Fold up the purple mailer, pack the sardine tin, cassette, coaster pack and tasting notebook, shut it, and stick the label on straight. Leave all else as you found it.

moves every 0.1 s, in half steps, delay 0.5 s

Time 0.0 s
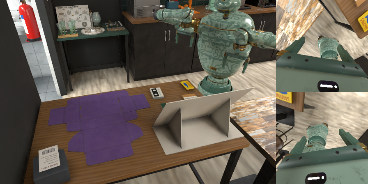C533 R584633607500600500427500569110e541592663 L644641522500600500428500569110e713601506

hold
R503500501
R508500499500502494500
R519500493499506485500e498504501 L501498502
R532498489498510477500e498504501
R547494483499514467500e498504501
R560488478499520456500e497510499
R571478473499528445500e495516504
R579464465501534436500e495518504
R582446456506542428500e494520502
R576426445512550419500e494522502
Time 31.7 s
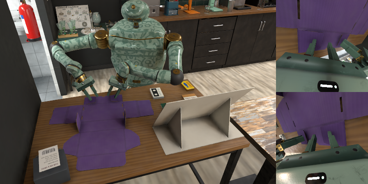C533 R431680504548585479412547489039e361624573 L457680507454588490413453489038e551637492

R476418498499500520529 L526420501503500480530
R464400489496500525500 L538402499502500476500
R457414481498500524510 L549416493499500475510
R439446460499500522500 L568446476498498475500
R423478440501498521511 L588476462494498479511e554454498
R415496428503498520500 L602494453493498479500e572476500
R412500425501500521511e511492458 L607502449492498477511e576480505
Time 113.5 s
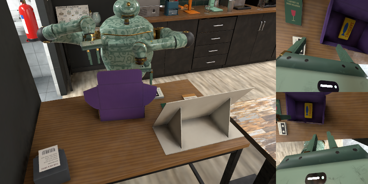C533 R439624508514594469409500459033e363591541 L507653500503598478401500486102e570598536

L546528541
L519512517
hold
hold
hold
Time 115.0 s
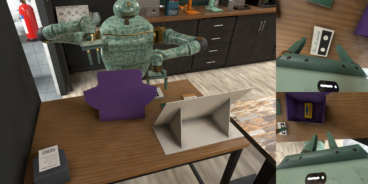C533 R439624508513594469409499459033e363590541 L530678520503598480401500484102e597612553

L499500503
hold
L501500502500500500478
L500500500
hold
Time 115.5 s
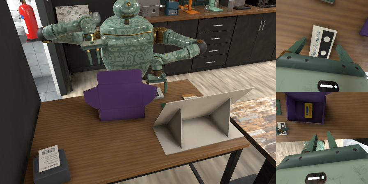C533 R439624508513594469409499459033e363590541 L530683520503598480401500484102e596617553

hold
L501498502500500500478
hold
hold
hold
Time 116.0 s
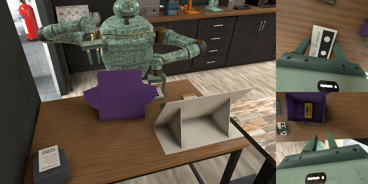C533 R439624508513594469409499459033e363590541 L530683521503598480401500484080e596617553

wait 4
L500470500
L497442499
L488428491
L477428483
L457436462
L439444448499502498500
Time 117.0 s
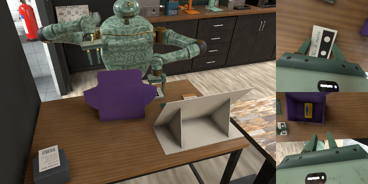C533 R439624508513594469409499459033e363590541 L530683521503598480401500484069e596617553

L425450440e427476445
L422452436500502500500e421476450
L421460435499502503500e418482455
L419466433498504501500
L419478433
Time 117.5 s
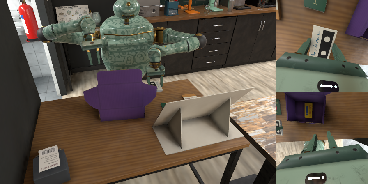C533 R439624508513594469409499459033e363590541 L525667517503598480401500484069e592606549

L418486431498502501500
L416496430496502501500
L416502430496504501500
L416508430
L421510435
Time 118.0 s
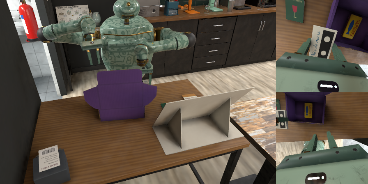C533 R439624508513594469409499459033e363590540 L505656500503598480401501486069e571599536

L448506457
hold
hold
hold
hold
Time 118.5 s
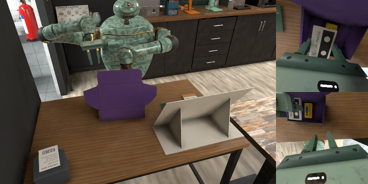C533 R439624508513594469409499459033e363590540 L483655482503598481401500488069e543602529

hold
hold
hold
hold
L503498501
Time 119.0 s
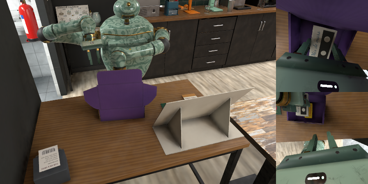C533 R439624508513594469409499459033e363590540 L476655476502598479401500488069e534604529

hold
hold
hold
L499536498
L501572496
L500590494
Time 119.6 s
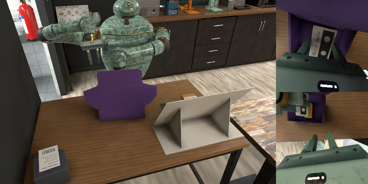C533 R439624508513594469409499459033e363591541 L477656476502598479401500488069e534604529

L501580496
L500554500
L500528500
L500514500
L501512502
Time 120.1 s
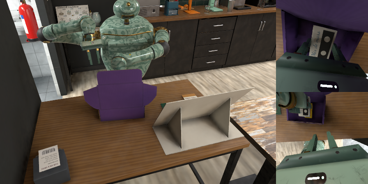C533 R439624508513594469409499459033e363591541 L477665475503598480401500488069e534609528

L501510502
L501510502
hold
hold
hold
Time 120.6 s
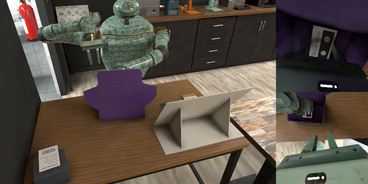C533 R439624508513594469409499459033e363590541 L477677474502598479401500488069e533617528

L501506502500500500510
L501504502500500500517
L500500500
L500492500
hold
L501490502
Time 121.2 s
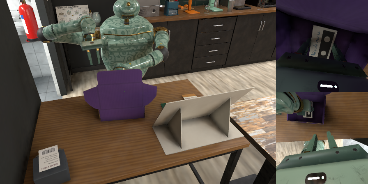C533 R439624508513594469409499459033e363591540 L477677474502598479401500488069e534617528

L500454500
L502416499
L508400504500504500500
L517412507502508499504
L542438511502516499500
